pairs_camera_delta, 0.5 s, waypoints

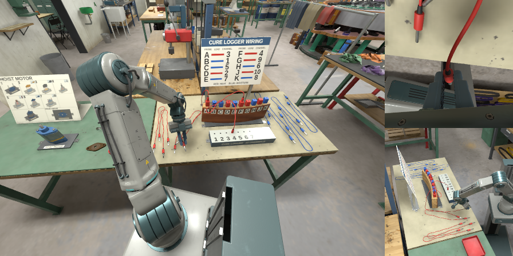R -48 76 738, 14 94 32, 94 -23 26, 12. Base. Head -77 47. Camera 679, 0 -68 -73

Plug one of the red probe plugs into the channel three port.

position x=+28 y=-41 z=-52 rotation rx=+18.6 ry=-8.9 rz=+6.9 grip=-12
